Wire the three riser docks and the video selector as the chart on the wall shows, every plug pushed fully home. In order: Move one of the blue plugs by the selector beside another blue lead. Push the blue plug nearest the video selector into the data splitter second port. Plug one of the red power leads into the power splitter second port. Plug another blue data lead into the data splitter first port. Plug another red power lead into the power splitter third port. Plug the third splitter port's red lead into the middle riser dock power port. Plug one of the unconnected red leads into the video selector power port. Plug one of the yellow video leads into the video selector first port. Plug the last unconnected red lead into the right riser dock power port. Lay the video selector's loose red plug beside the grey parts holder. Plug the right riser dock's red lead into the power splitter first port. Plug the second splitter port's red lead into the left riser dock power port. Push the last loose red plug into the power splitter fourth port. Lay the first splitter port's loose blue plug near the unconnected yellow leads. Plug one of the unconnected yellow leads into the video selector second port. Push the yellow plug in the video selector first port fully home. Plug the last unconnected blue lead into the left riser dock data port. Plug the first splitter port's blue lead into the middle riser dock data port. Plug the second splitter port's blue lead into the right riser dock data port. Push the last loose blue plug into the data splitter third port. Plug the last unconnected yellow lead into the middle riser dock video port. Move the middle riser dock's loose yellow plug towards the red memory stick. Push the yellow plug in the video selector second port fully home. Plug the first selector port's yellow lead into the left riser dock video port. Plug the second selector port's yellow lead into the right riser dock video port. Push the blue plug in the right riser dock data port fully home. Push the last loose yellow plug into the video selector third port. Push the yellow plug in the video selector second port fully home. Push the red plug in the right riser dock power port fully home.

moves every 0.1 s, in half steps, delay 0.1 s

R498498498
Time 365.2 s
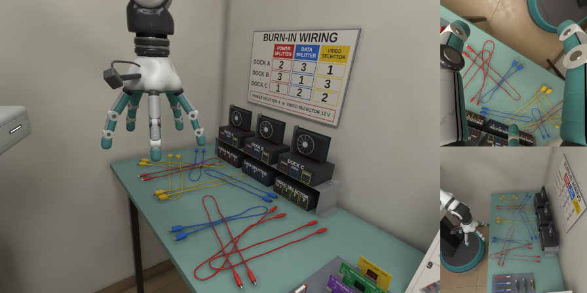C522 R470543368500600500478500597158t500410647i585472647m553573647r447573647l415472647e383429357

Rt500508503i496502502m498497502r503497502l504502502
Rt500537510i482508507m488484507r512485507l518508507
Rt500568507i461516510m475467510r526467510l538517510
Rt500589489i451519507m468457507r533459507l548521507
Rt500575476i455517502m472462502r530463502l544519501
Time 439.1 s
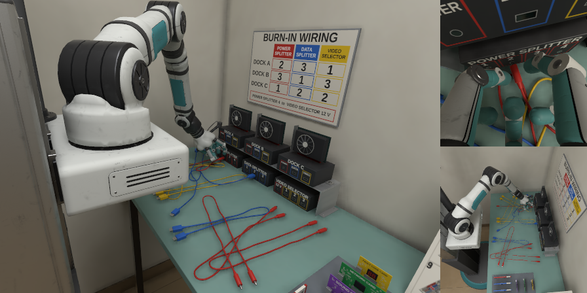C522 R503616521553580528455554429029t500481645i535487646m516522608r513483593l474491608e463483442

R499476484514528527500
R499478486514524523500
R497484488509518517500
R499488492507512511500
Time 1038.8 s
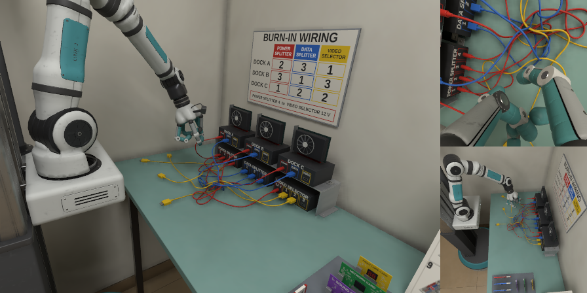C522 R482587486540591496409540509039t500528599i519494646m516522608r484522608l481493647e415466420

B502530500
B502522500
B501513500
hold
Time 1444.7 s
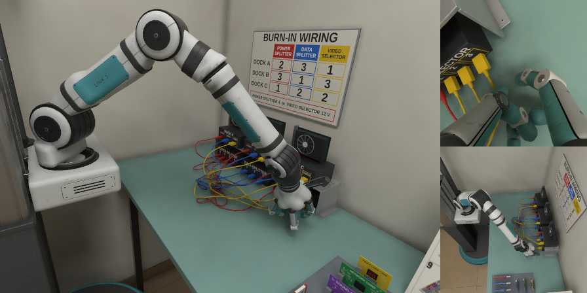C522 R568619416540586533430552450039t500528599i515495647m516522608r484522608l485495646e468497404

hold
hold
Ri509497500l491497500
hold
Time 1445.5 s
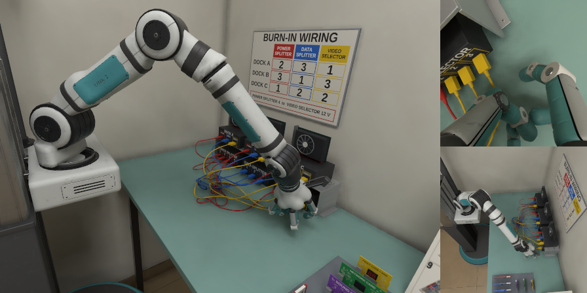C522 R568619416540586533430552450039t500528599i527491646m516522608r484522608l473491646e468497404

Ri514495501l486496501
Ri515495501l486496500
Ri513496500l487496500
Rl491497500
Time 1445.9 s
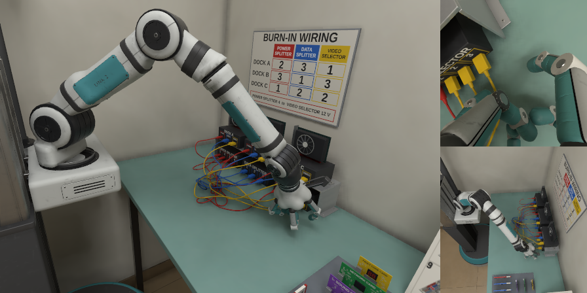C522 R568619416540586533430552450039t500528599i544485647m516522608r484522608l457486647e468497404

hold
hold
R502500504502494498500
R507504507502488496500
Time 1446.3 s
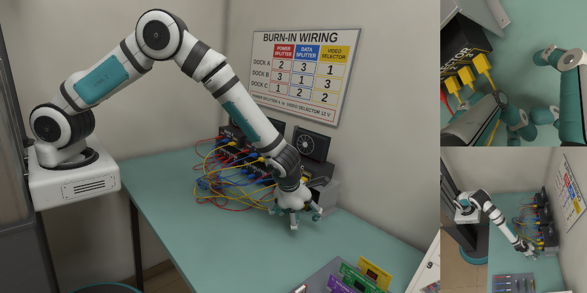C522 R568619416540585533431552450039t500528600i550484647m516522608r484522608l450484647e468497403

R509506509502484496500
R507506509502484496500
R507506509502486494500
R507506509502486494500
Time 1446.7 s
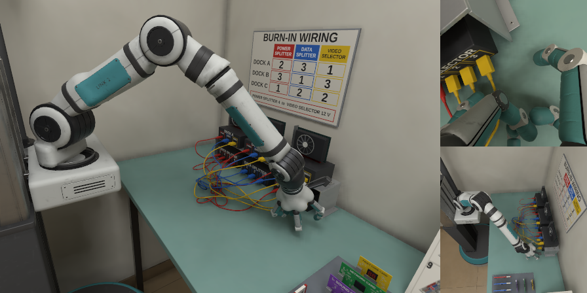C522 R570621418538584539438555443039t500528599i550484647m516522608r484522608l450484647e471501403

R507506509502490496500
R505504510502494498500
R503504510502494498500
R503504508
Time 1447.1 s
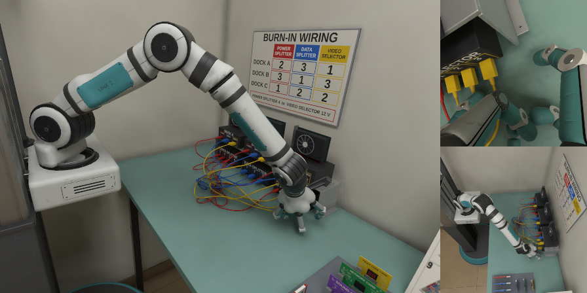C522 R572622420538582542444557440039t500528600i550484647m516522608r484522608l450484647e472503403

R503504508502496498500
R503504508502496496500
R500502506
R498498502500498500500
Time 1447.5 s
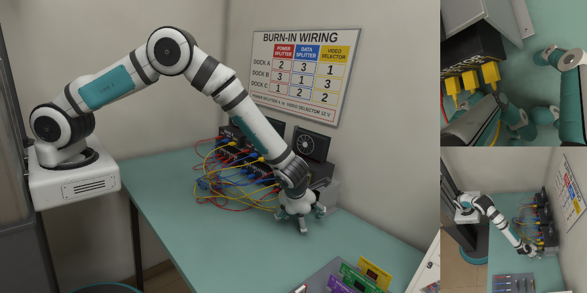C522 R573624422538581544447558438039t500528599i550484647m516522608r484522608l450484647e473505403

hold
hold
R500502502
R502506504
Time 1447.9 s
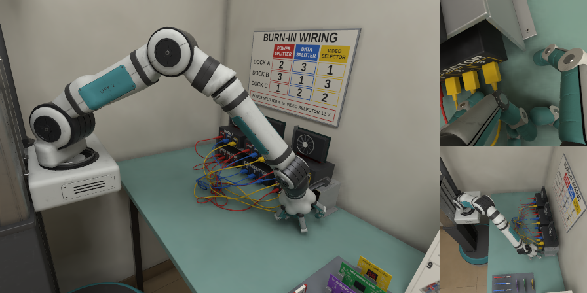C522 R573624422537581545447558438039t500528600i550484647m516522608r484522608l450484647e474505403

R502504506
R502500504
R502498504
R502498504
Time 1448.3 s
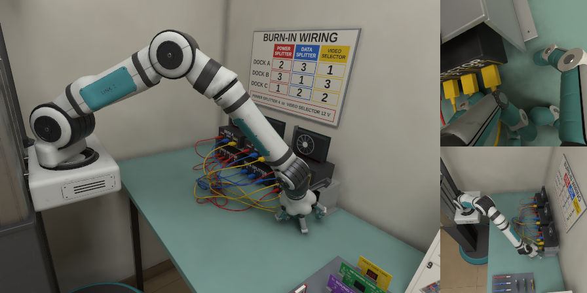C522 R574625423537581545447558438039t500528600i550484647m516522608r484522608l450485647e474506403

Rl500497499
Rl500495499
Rl499493499
Rl499491500
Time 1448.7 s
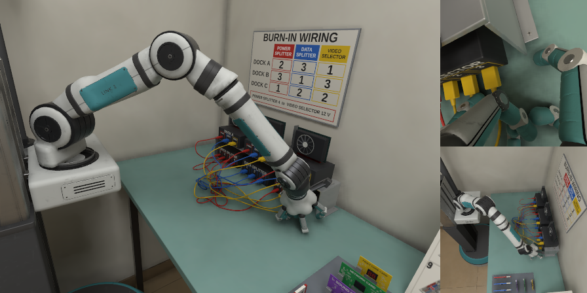C522 R574625423537581545447558438039t500528600i550484647m516522608r484522608l450485646e475507403

R500496502l499490501
Rl499489502
R502494504l499489502
R504494504l499488502
R506494506l498487501
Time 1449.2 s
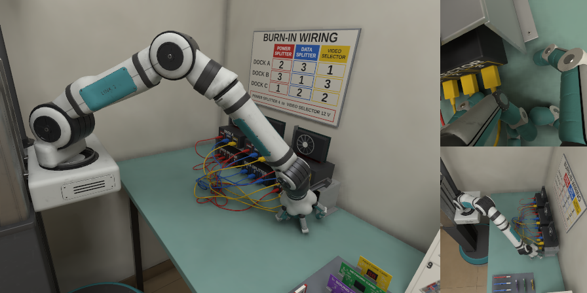C522 R574625423537582545448558437039t500528600i550484647m516522608r484522608l450485647e475507403

R506492506l497486500
Rl497484499
R505494508l496483498
Rl495482497
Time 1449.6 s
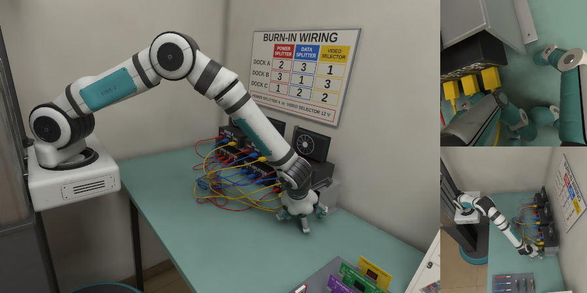C522 R574624423536582545448558437039t500528599i550484647m516522608r484522608l450485647e475507403

Rl494482497
Rl494482498
Rl494482500
R500496506l497483501
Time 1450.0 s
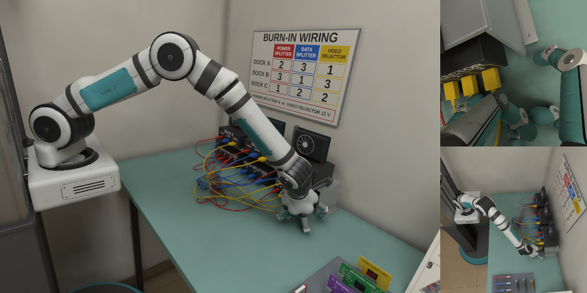C522 R575624423536582545448558437039t500528599i550484647m516522608r484522608l448485645e475507403

R498496502l499483502
R496496498
R496494496
R495490492l498486500
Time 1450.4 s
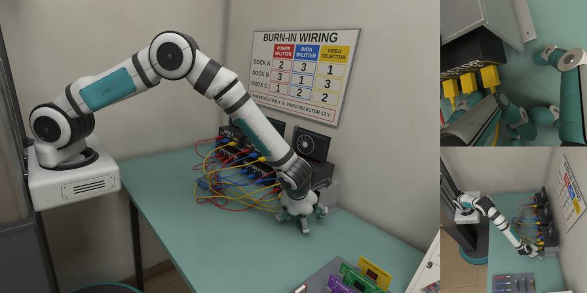C522 R574624422536582545448558437039t500528600i550484647m516522608r484522608l449480647e474506403

R493484489l498487500
R493478485l499488500
R492476481l500490500
R494478478
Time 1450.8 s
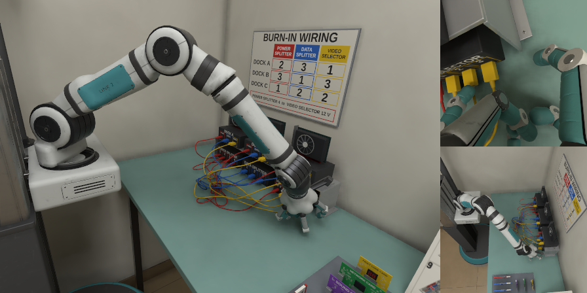C522 R573621419537581545448558438039t500528599i550484647m516522608r484522608l447465647e472503402

R497486486
hold
hold
hold
R509498483
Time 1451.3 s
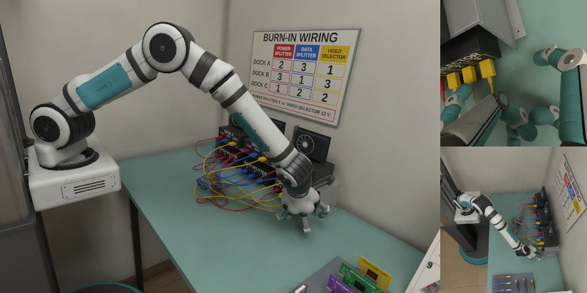C522 R572619417537581545447558438039t500528599i550484647m516522608r484522608l447463647e472503401

R521500464
R530500445
R533492435498500500500
R527464440496502500500
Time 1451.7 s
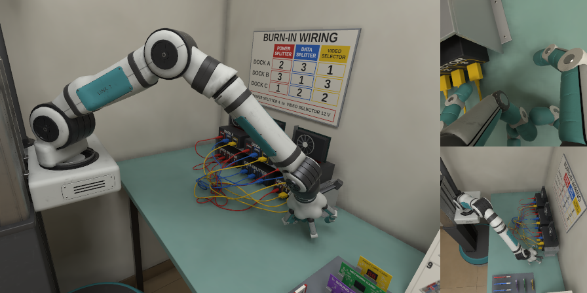C522 R578620408537582545447558438039t500528600i550484647m516522608r484522608l447463647e474508396

R517436457496504502500
R506418477
R499414492496502502500
R492412505496502502500
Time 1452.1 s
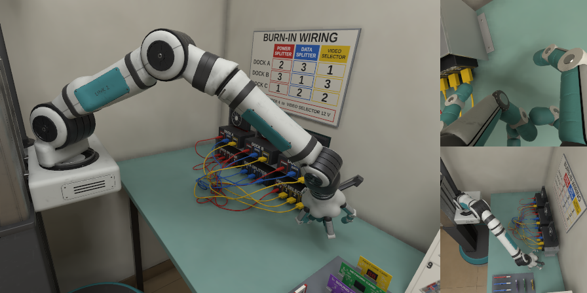C522 R581606400537583542445556438039t500528600i550484647m516522608r484522608l447463647e471503395

R487416517496504502500
R478426532
R470440549498502502500
R461462563498502504500
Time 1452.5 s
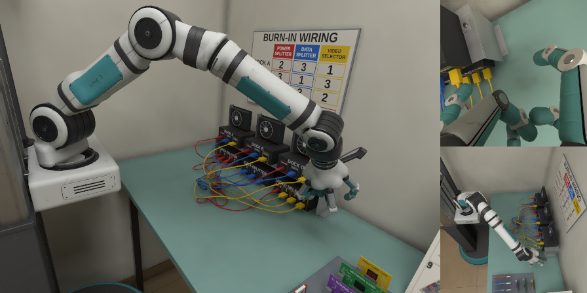C522 R578589405537584539443554438039t500528600i550484647m516522608r484522608l447463647e463492399

R455480570498502502500
R454492572498502500500
R452500574
R452506574500502502500
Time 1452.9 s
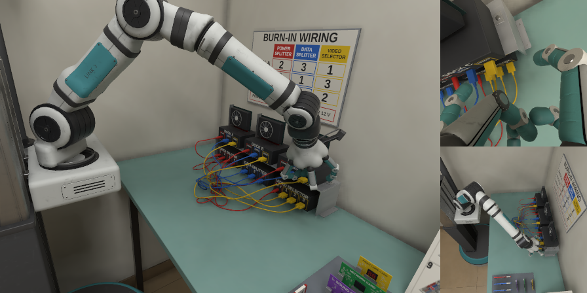C522 R569586420536585537441552438039t500528599i550484647m516522608r484522608l447463647e455484407

R454508572500504502500
R457508566
R462506557500502500500
R471504542
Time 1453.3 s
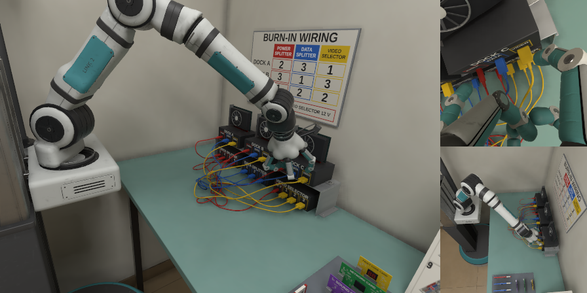C522 R559588436536586536439551439039t500528599i550484647m516522608r484522608l447463647e450480413

R480502530
R489502513
hold
hold
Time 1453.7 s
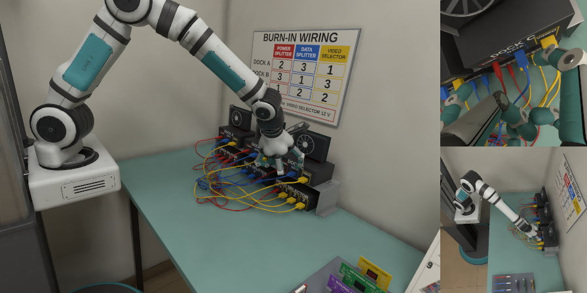C522 R556589441537586536439551439039t500528600i550484647m516522608r484522608l447463647e448479414

hold
R500498500
Ri489504500l501511500
Ri491503503l513520502
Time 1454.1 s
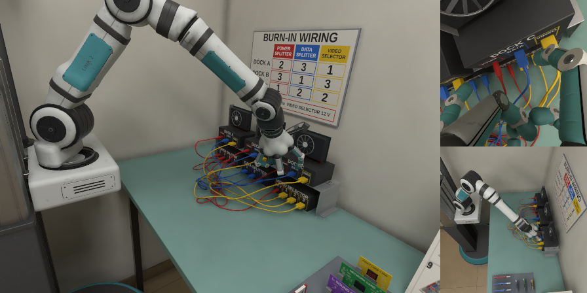C522 R556589441536586536439551439039t500528600i548484647m516522608r484522608l447466647e448479414

Ri491503503l511519502
Ri489503501l511513501
Ri486504499l513509500
Ri485505498l514506499
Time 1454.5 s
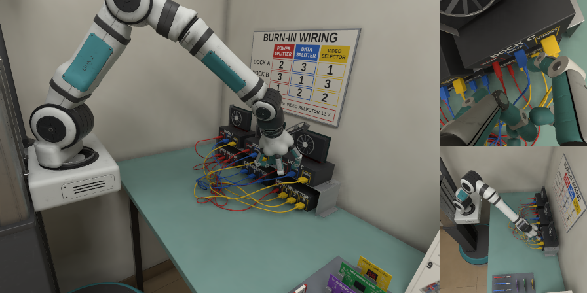C522 R556589441536586536439551439039t500528599i534489649m516522608r484522608l461486649e449479414

Ri487505498l514505498
Rl513505498
hold
Ri498500499l505502499
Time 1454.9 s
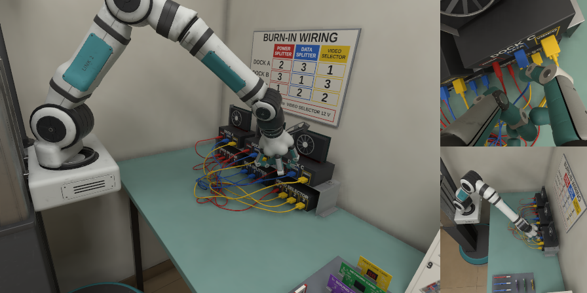C522 R556589441536586536439551439039t500528600i522493647m516522608r484522608l477492647e449479414

hold
hold
R495502508500508500500
R489508519500514500500
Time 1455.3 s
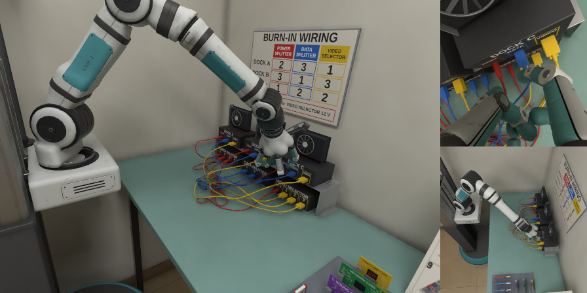C522 R556589442537586535438551441039t500528600i521493646m516522608r484522608l478493647e448479415

R488510523498516502500
R490512521498516502500
R492512521498516502500
R492510521498514502500
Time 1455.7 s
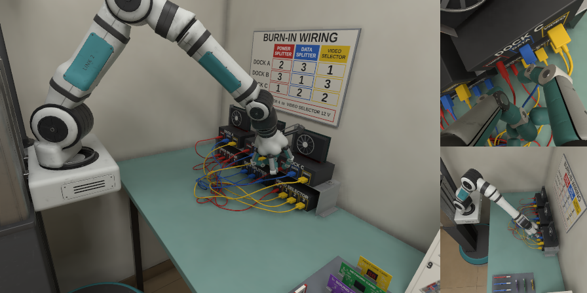C522 R554592447540587530430550448039t500528599i521493646m516522608r484522608l478493647e447478418

R493504511
R496500502
R498498498
hold
hold
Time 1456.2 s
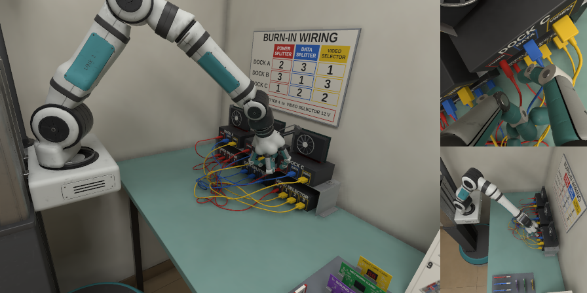C522 R554593448540587528428549450039t500528599i521493646m516522608r484522608l478493647e447478419

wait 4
R502504500500502500500
R504512502498502500500
R504518502
R502520502
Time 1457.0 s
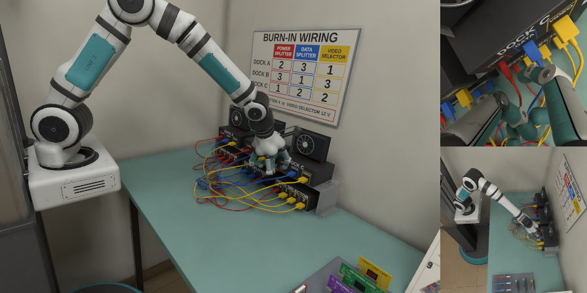C522 R554595449540588527428548450039t500528600i521493646m516522608r484522608l478493647e449479419

R502518500
R502512500
hold
hold
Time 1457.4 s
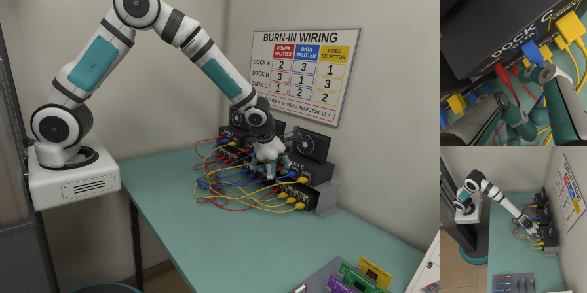C522 R555599449540588527428548450039t500528599i521493646m516522608r484522608l478493647e451481420

hold
Ri491503500l509503500
hold
Ri491503500l509503500
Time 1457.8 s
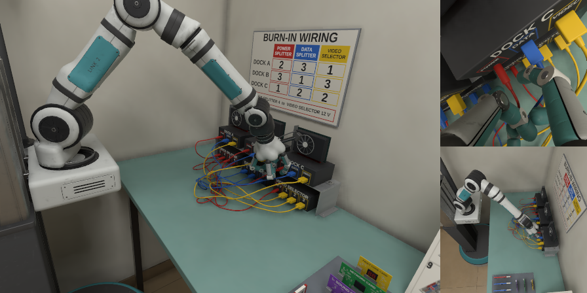C522 R555599449540588527428548450039t500528600i516495647m516522608r484522608l484495648e451481420

Ri489504497l512504497
Ri491503497l511503496
Rl514504493
Ri492503497l516505491
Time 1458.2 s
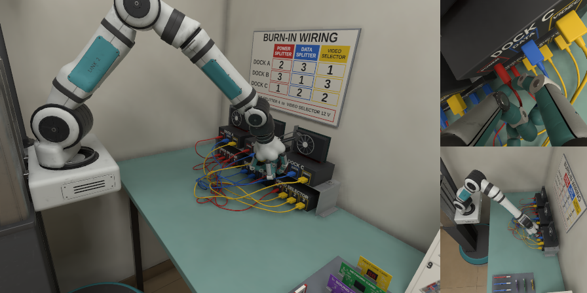C522 R555599449540588527428548450039t500528599i509497646m516522608r484522608l490497647e451481420

Ri488503494l517505489
Ri485503493l519505487
Ri483503490l519504487
Ri481503488l520503487
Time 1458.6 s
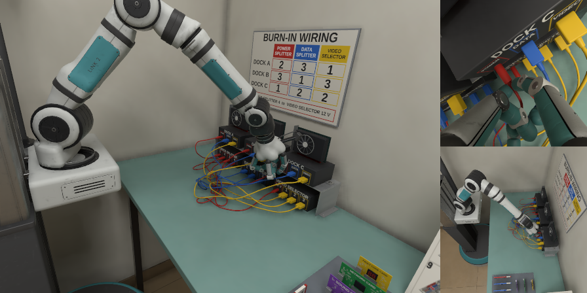C522 R555599449540587527428548450039t500528600i507499646m516522608r484522608l490498647e451481420

Ri481502487l520502487
hold
R500498500
R502498504
R502496504
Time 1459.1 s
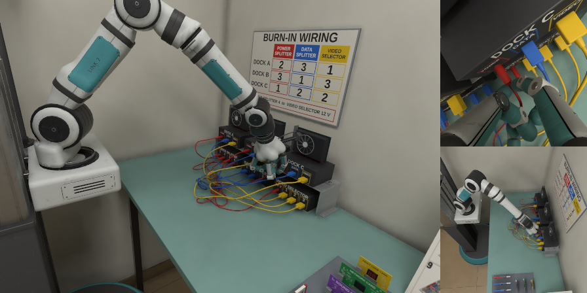C522 R555599449540588527428548451039t500528599i507499646m516522608r484522608l490499647e451481420

R504496504
R506496506
R506496506
R506496506
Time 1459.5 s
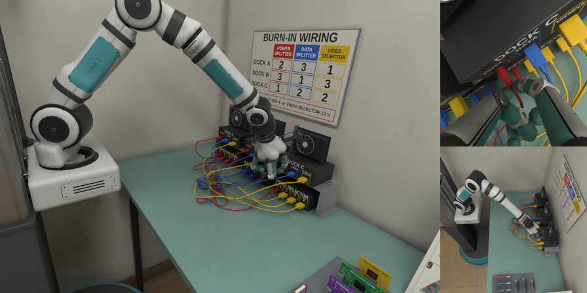C522 R556599450540588527428548450039t500528600i507502645m516522608r484522608l490502646e452481420

R506494506
R506494506
hold
hold
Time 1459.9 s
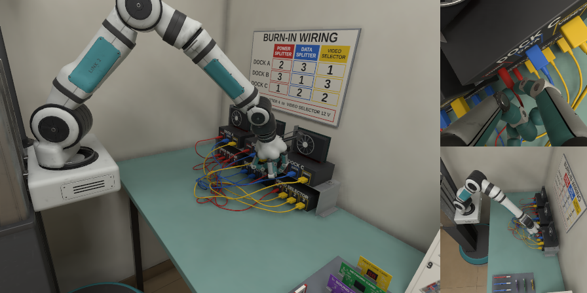C522 R556598450540588527427548450039t500528599i507504645m516522608r484522608l490503646e452482420

R506496504
R508496505
hold
R508494505
hold
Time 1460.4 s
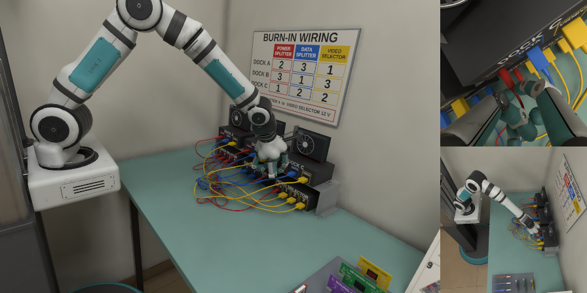C522 R557598451540588527427548450039t500528600i507505644m516522608r484522608l490505646e452482420

hold
hold
R508496505
R511496507
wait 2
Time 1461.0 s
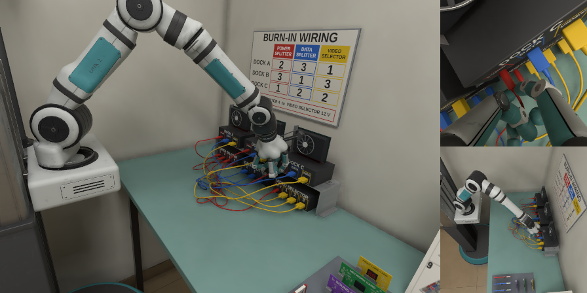C522 R557598451539588527427548450039t500528599i507506644m516522608r484522608l490506645e452482421

hold
R502498500
R496500496
hold
hold
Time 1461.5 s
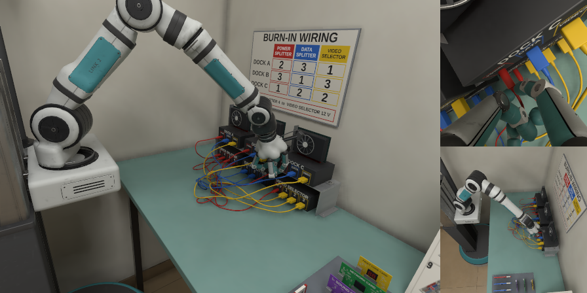C522 R556598450540588527428548450039t500528600i507504645m516522608r484522608l490503646e452482420

hold
Ri509497501l491497501
hold
Ri509497501l491497501
Ri509496500l491496500
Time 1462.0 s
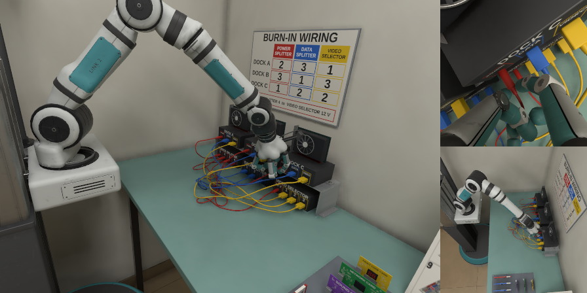C522 R557598451540588527428548450039t500528599i514501645m516522608r484522608l483501646e452482420

Ri509494501l493494500
Ri506494502l497494500
Ri503495502
Ri500497501
